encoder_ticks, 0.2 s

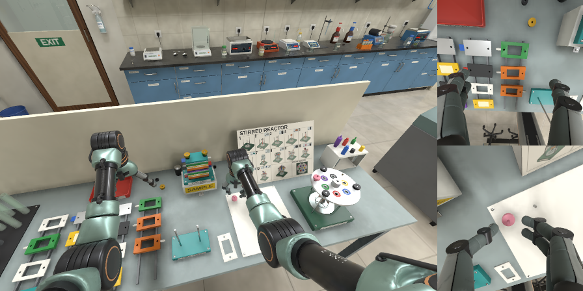R joints 32 -6 60 -7 -92 113, 579 -196 64, -1 -4 -100, -35 -94 4, 37, tips 0 -28 145, 12 27 146, -12 27 147. L joints 39 -2 73 -2 -112 91, 603 219 202, 0 0 -100, 0 -100 0, 126, tips 0 75 145, 12 -74 147, -12 -74 147. Torso joints 813. Base. Head -12 42. Camera 137 -17 795, 72 -16 -67, -21 -98 0
2409,1985,2729,1972,996,3334,37,0,-28,145,12,27,146,-12,27,147,2492,2020,2881,2025,775,3081,126,0,75,145,12,-74,147,-12,-74,147,813,0,0,2048,1907,2529

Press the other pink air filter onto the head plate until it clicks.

2415,1980,2704,1968,1015,3337,37,0,-28,145,12,27,146,-12,27,147,2492,2020,2881,2026,775,3081,126,0,75,145,12,-74,147,-12,-74,147,813,0,0,2048,1907,2529
